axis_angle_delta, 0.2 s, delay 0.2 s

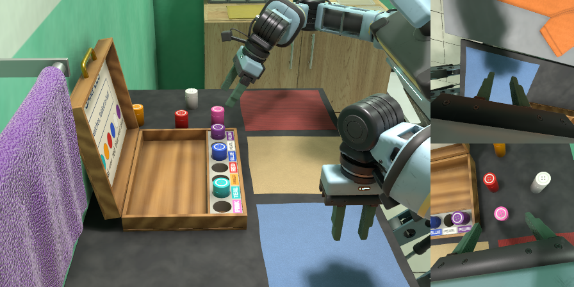R 559 -220 97, 50 4 -86, 8 -100 0, 92. L 383 355 123, 0 0 -100, 100 1 0, 34. Base. Camera 623 975 680, -2 -85 -53, -100 2 0

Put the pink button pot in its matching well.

right position: 1.7 0.3 -2.8; rotation: 0.54 -0.81 0.23 0.2; gripper: 8.0
left position: 0.0 0.0 0.0
base: 0.0 0.0 0.0
